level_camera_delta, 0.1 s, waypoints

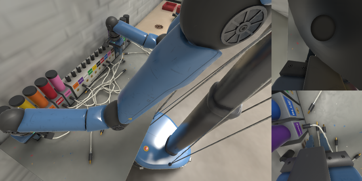R -96 573 783, 10 98 17, 88 -1 -48, 24. L -414 600 189, -26 96 12, 45 0 89, 14. Base. Camera 1507, 4 80 60, 100 -5 0

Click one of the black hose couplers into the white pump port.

R502499499500499500497 L505498497500500500510 B500500500
